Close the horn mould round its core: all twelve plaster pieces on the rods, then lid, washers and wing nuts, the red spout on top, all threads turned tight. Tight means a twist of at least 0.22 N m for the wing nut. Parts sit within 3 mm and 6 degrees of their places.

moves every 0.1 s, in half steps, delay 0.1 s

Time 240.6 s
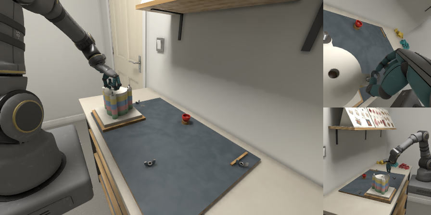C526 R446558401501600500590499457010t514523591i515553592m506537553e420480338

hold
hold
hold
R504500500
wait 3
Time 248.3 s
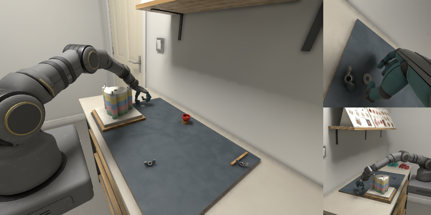C526 R474595452501600495599500516022t514515591i514563592m506537562e433523375

hold
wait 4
R498498499
hold
hold
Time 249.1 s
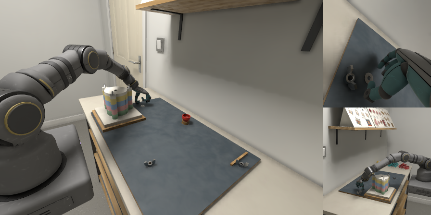C526 R474596452501600495599500516022t514515591i514563592m506537562e433523375

hold
R503504499
R503510499
R501518496
R500522496
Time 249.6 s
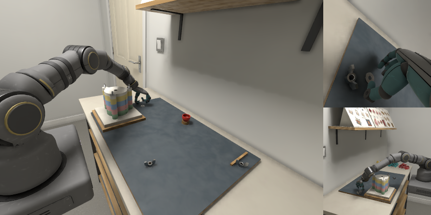C526 R474597452501600495599500516022t514515591i514563592m506537562e433523375

R499522497499498502500
R501520498
R503512499
R503506499
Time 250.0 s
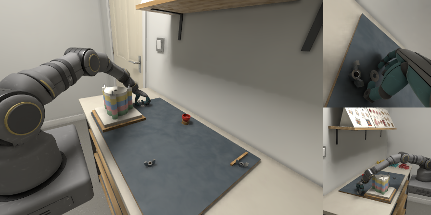C526 R473601452501600495599500517022t514515591i514563592m506537562e433525375

R501504498
hold
hold
Rt500503499i500497500
Rt500506499i500495500
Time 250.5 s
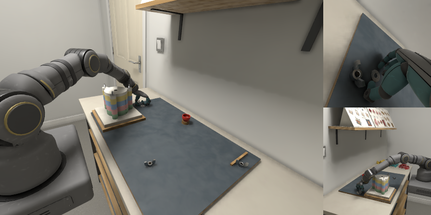C526 R474601452501600495599500517022t514515591i514563591m506537562e433526376

Rt500505500
Ri500495500
Rt500502500i500495500
hold
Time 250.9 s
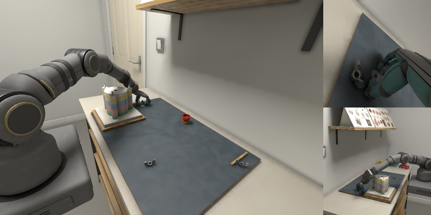C526 R474601452501600495599500517015t514521591i514559591m506537562e433526376

Rt501502500i501496501
Rt501502500i501496501
Rt501503500i501496500
Rt500503500i500495500
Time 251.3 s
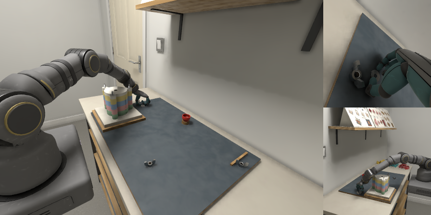C526 R474601452501600495599500517010t515523591i515555592m506537562e433526376

Rt500503500i500495500
Rt500500499i500498499
Rt500503498i501496498m500500498
Rt500505497i501494497m500500497
R499502497500498500500
